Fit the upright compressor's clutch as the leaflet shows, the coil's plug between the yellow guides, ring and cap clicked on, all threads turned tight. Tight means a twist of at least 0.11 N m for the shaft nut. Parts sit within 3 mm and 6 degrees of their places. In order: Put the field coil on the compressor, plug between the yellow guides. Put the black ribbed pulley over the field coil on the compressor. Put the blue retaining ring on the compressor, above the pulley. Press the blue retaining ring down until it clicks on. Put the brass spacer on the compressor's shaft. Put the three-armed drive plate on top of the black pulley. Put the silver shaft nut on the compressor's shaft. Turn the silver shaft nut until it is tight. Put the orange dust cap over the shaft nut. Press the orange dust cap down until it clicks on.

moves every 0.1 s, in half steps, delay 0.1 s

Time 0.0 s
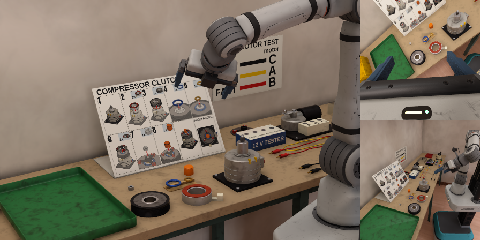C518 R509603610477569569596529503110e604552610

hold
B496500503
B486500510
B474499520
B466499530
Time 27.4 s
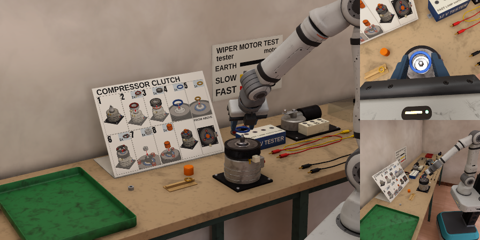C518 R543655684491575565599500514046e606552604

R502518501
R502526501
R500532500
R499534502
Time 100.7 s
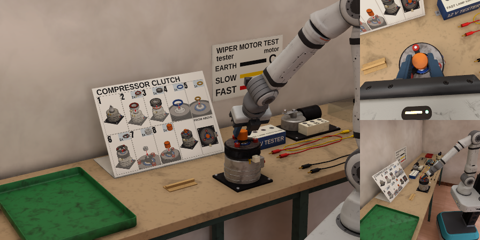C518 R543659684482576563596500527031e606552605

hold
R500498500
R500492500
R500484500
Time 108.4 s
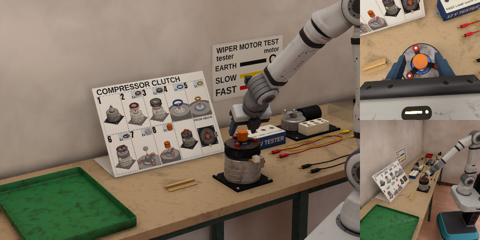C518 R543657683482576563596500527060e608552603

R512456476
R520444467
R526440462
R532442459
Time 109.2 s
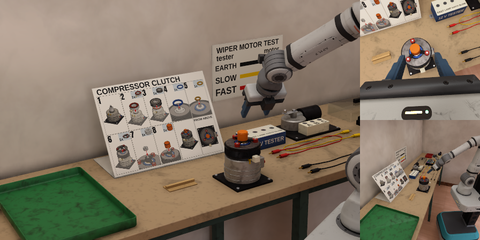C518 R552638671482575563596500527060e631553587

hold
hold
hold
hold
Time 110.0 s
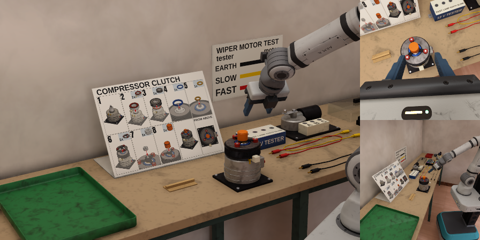C518 R553638670482576563596500527060e632553586

hold
hold
hold
hold
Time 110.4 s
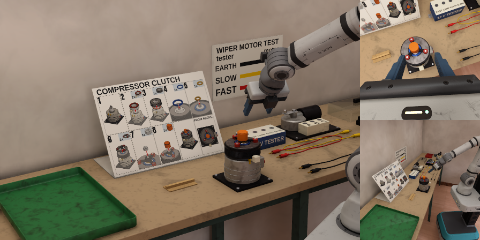C518 R553638670482576563596500527060e632553586

done
